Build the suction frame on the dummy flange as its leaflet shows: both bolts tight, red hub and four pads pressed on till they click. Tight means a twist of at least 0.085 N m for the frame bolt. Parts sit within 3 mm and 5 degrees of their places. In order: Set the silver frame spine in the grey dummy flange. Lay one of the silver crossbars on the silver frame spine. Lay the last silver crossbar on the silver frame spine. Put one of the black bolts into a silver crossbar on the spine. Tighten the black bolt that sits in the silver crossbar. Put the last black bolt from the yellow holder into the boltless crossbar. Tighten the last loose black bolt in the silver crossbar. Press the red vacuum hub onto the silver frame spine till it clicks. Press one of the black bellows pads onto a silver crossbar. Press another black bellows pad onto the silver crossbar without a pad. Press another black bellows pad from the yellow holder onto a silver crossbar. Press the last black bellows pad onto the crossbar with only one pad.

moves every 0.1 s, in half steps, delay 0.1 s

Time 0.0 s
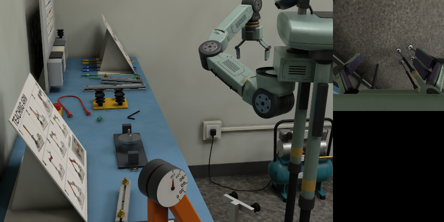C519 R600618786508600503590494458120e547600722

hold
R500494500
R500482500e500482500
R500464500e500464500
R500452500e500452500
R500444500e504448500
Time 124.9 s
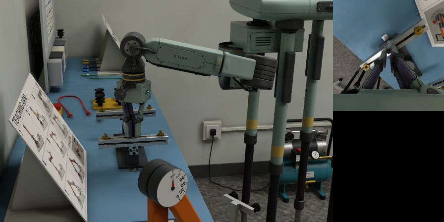C519 R478624573500600500417500555009e566582581

R504500493500624500500e501492502
R502498492500624500500e503492503
R499498494498622500500
R499498494498620501500e500498500
R497498493500622500500
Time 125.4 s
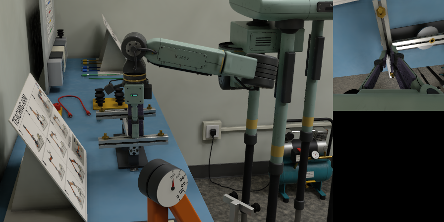C519 R479624571500600500511500599009e567583580

R497498495500622500500e494504499
R495500495500620500500e493490503
R495498497500620500500
R494498499500622500500
R494498499500624500500e494504499
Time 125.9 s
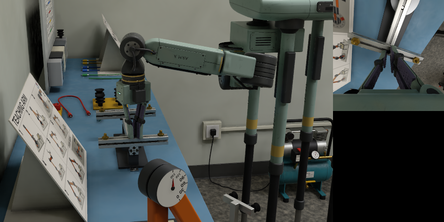C519 R478624570500600500593500537009e566582581

R494498501500622500500e497488503
R493498503500620502500
R495498503500616500500
R498500501500574500500
R498498501500530500515
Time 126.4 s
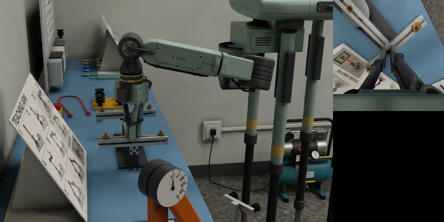C519 R477625570500600500576500436009e564584580

R500498500500506500509
hold
hold
hold
hold
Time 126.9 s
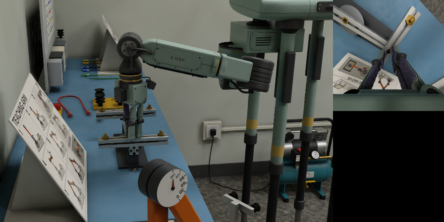C519 R476624570500600500567500426018e564584580

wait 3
R500502502
hold
R500500500
hold
R500500500500492500500
R502500499500452500500
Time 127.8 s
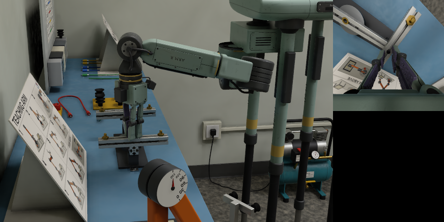C519 R476624570500600500568500426018e564584580

R505500497500408500500
R507500497500384500500e515474508
R507500497500376500500
R506498499500376500500
R506500501500378500500
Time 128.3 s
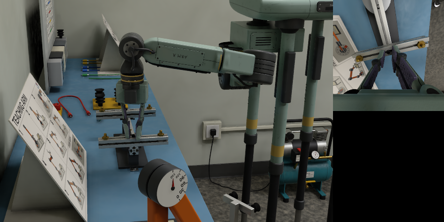C519 R478624570500600500600500503018e565580581

R505500503500378500500
R505500503500376500500
R505498505500378500500e508478508
R505500505500378500500e507492504
R503500507500378502500
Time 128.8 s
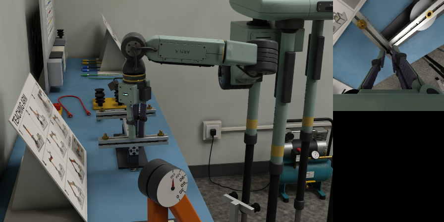C519 R479624571500600500543500590018e568573584

R501500506500378502500e502504499
R499498506500380500500
R497500505502380500500e495512495
R495500505500380500500
R495500505500376500500e496496501
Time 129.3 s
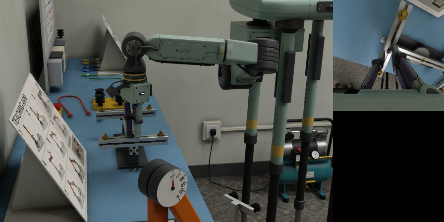C519 R479624572500600500440500580018e568572584

R495498503500376500500e492498500
R495500503502378500500
R494502501500376500500e493508496
R494500499500380500500
R492500498500378500500e493510496
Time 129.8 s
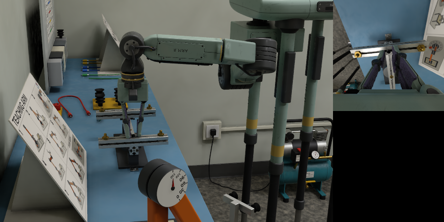C519 R477624573500600500401500484018e567572584

R495498497500378500500e492502500
R495500497500378500500
R497500495500384500482e496498501
R499500498500426500500e497514493
R499502498500472500500
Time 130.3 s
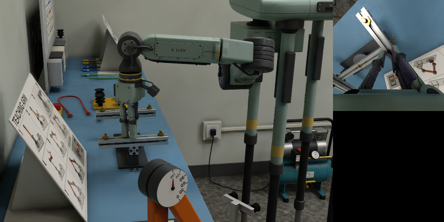C519 R476624572500600500464500407014e565572584

hold
R500500500500500500500
hold
hold
hold
R501500502500548500500
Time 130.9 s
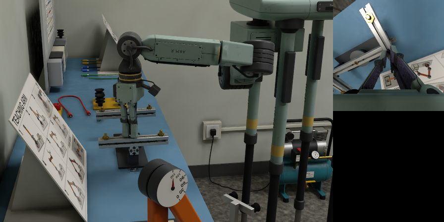C519 R476624572500600500469500405008e565573583

R503500505500596500500
R505500505500618500500
R505500503500622500500
R505500503500622500500
R506500501500622500500
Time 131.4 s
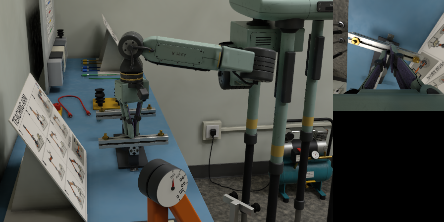C519 R477624573500600499407500463008e566578582

R506502499500620500500
R506502499500622498500e504506499
R507502497500622498500
R505502497500622500500e504504499
R505502495500622500500e506494501
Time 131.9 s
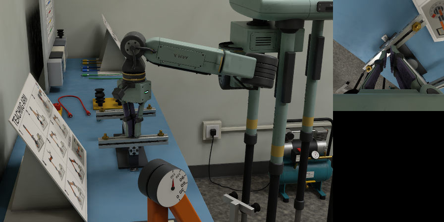C519 R479624573500600500424500564008e566582581

R503502495500622500500
R501502494500622498500e500510498
R499502494500620498500e500494502
R497502493500622500500
R497502495500624500500
